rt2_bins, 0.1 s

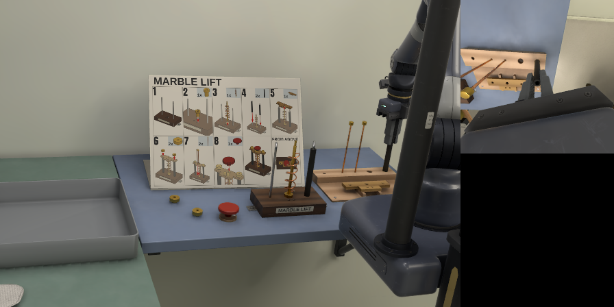R 484 -133 121, 0 0 -100, 34 -94 0, 14. Base. Camera -1137 889 805, 87 -30 -38, -29 -95 9

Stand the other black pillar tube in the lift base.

0 129 128 136 128 128 128 255 128 128 128
